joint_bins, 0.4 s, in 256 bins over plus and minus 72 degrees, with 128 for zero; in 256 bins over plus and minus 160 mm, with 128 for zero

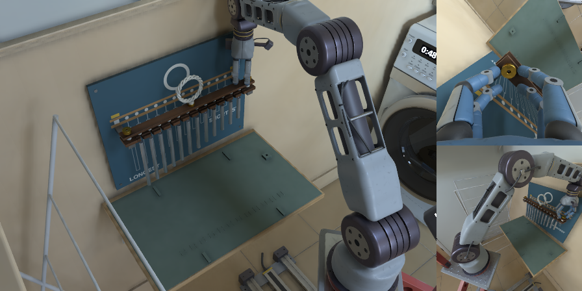R joints 53 36 71 0 73 -149, 650 -524 353, 0 -1 -100, -10 99 -1, 29, tips 19 -23 147, 18 22 147, -18 21 146, -18 -21 146. Torso joints 459. Base. Camera 505 582 1165, 14 -69 -71, -98 -19 -1

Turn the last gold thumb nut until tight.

128 127 130 128 127 104 58 128 128 128 128 128 128 128 128 128 128 128 128 128 128 128 128
